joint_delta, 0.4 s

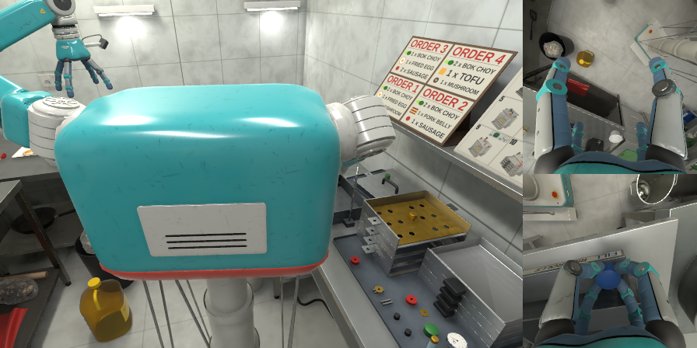R joints 49 17 -40 41 44 -76 67, 549 -236 44, 1 -2 -100, 71 -70 2, 25, tips 0 -19 122, 17 0 121, 0 20 122, -23 0 123. L joints 85 88 -54 99 -70 112 -54, 397 417 536, 0 0 -100, 0 -100 0, 126, tips 0 73 123, 73 0 123, 0 -73 123, -73 0 123. Torso joints 659. Base. Camera -473 -88 746, 86 0 -52, -2 -100 -2

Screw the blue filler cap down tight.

R492487543498461491491503t500497500i502500500m500502500r498500500 L499501500501500499500500 B500500500
